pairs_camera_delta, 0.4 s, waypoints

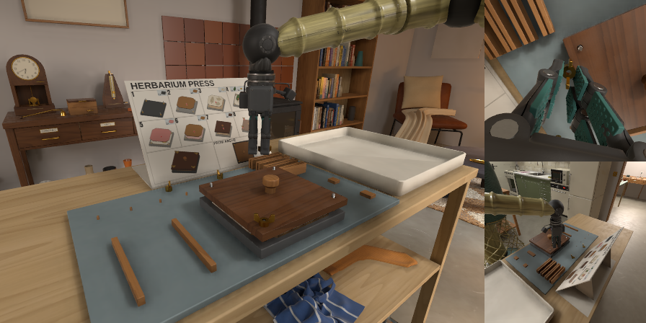R 41 -39 689, -1 94 35, -6 35 -94, 16. Base. Camera 1140, 1 -94 -34

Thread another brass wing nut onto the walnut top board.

position x=+9 y=+12 z=+2 rotation rx=-0.3 ry=-3.2 rz=-1.5 grip=-16 | base forward=+0 left=+0 turn_left=+0.0
